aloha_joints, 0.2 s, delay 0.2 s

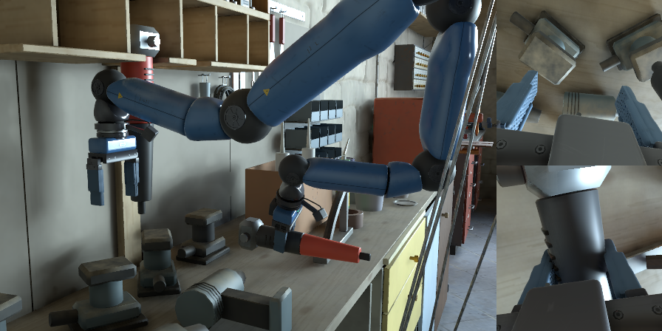R joints -21 -2 98 -25 -88 16, 465 -172 86, 26 -35 -90, 2 -93 36, 54. L joints 0 46 60 0 -106 0, 685 214 258, 0 0 -100, 0 -100 0, 94. Torso joints 791. Camera -49 1017 475, 46 -88 -15, -89 -46 0
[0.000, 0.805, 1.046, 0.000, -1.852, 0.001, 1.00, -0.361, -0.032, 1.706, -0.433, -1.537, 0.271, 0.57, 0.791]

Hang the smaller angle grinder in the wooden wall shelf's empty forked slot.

[0.001, 0.799, 1.056, 0.001, -1.854, 0.000, 1.00, -0.292, -0.147, 2.048, -0.276, -1.479, 0.072, 0.47, 0.792]
